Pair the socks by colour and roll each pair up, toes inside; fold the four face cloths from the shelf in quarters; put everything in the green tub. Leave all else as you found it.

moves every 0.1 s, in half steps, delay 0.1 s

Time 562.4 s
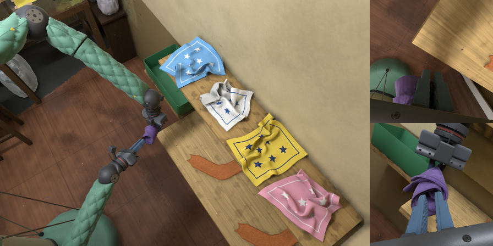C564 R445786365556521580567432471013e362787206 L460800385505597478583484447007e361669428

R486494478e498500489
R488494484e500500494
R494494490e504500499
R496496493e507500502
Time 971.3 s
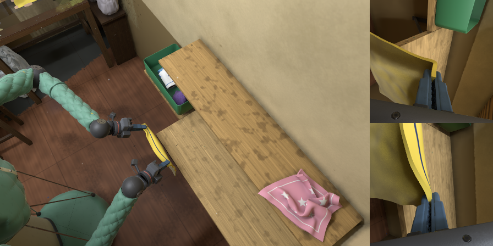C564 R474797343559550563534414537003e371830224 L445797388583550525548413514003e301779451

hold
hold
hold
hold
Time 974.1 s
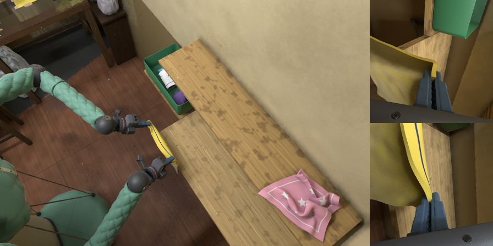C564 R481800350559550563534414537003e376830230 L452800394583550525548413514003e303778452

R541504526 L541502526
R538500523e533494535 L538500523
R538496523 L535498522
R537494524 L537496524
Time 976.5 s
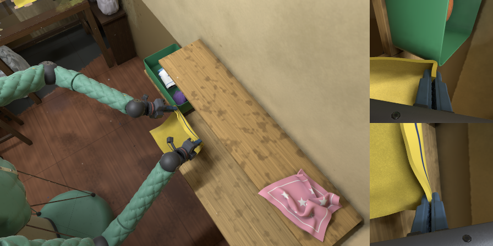C564 R511800370559550563534414537003e399823251 L482800414583550525548413514003e320771451

R496504495 L497502497
R493508495 L495508494
R493512495 L492512494
R492518494 L491518492
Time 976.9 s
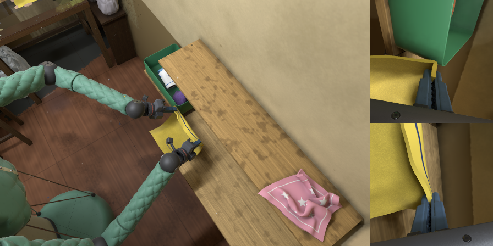C564 R510802369559550563534414537003e398823250 L481802414583550525548413514003e320773451

R488520492 L489520494
R485522492 L488522492
R486522493 L487520491
R488518492 L487518491
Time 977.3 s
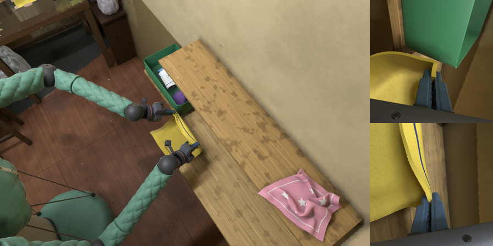C564 R508806368559550563534414537003e396824248 L479806412583550525548413514003e318775450

R487516491 L487516491
R482514489 L485516486
R481512487 L484512482
R478510487e479508497 L482510479
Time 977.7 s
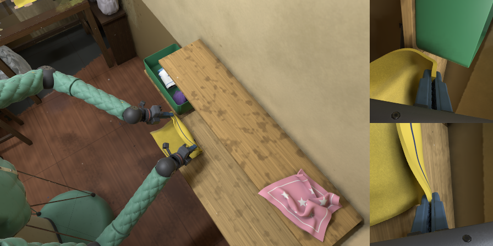C564 R505810367559550563534414537003e392825245 L476810410583550525548413514003e316777449

R476510484 L482508476
R473510484502500499500 L479510473
R472508482 L480510470
R470510484 L480510470500500497500e496512490
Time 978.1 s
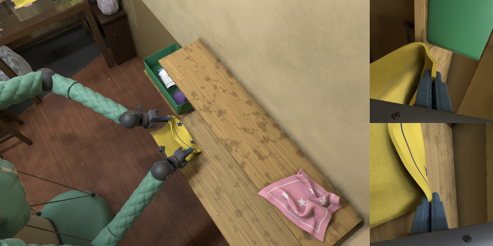C564 R500813364560550563534413536003e387827242 L472813405583550525548413514003e314780447

R473508484 L482508470
R476510484502500499500 L482510473
R478510484 L483512475
R481512487 L486512481502500499500
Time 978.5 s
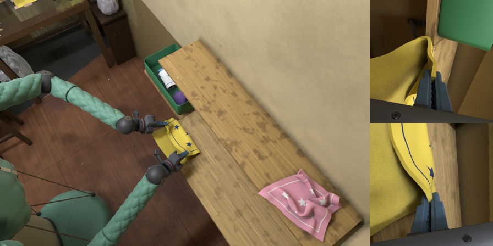C564 R495815360560549564533413536003e382829238 L469816400584549525547413514003e312783445

R482516489 L486514483
R484518487502500499500e480506496 L487518485
R484520487 L487520485500500497500
R487520491 L488518486
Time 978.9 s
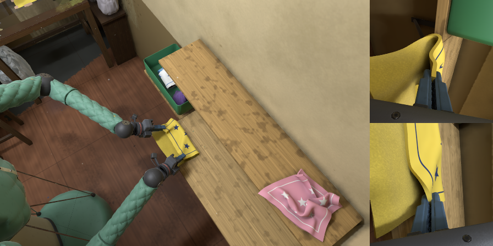C564 R491820358560548564532412535003e375830234 L466820396584548525546412514003e309787443

R488516492 L490516488
R489512494 L492512491
R492508494502500499500 L493508492
R496502495 L495502494
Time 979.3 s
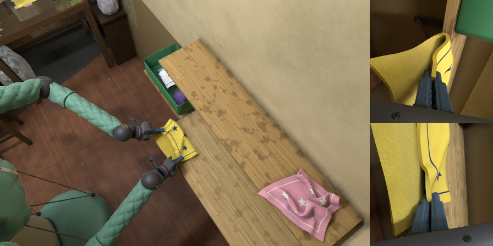C564 R489823357560547564532412535003e373830232 L464823394585547525545412514003e308789441

R496500495
R493500495 L495500494
R492500494 L493500492
R491498492 L489500491
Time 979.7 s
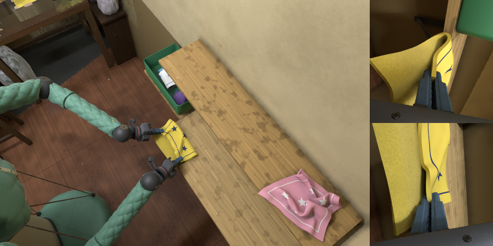C564 R488823356561546564532411534003e372831231 L464823394585547525545412514003e307789441

R488498489 L488500489
R490500488 L488500489
R491498489 L489498491
R493492492 L492492494500500500500
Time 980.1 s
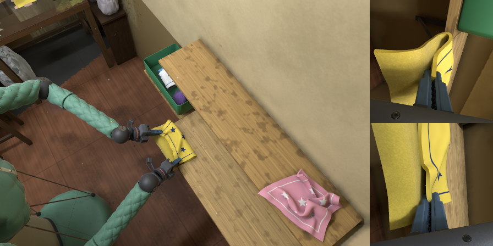C564 R486823354561547564532411534003e371831229 L462823392585547525545412514003e306790441

R496486495502500499500 L492488497500500497500
R497482497503500497500 L492482499502500496500
R496482495505500496500 L491482502503500495500
R495486494506500495500 L490484504502500493500
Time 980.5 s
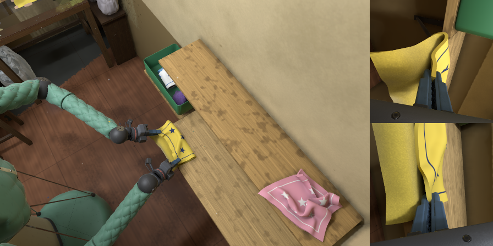C564 R486821354561545565531411533003e370831228 L460821392586545526543411513003e305790441

R493492492506500495500e487502500 L485492505502500493500
R492494491506500495500 L481496506503500492500
R489496491508500493500 L480496507503500492500
R489496491508500493500 L478496508502500490500
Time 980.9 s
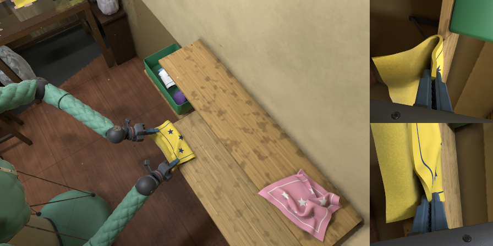C564 R484820352563540567527408529003e367831227 L457820393588540526538408511003e301791441

R491496492506500495500 L480494507502500490500
R493496492505500496500 L484496506502500493500
R495498494505500496500 L490496504502500496500
hold
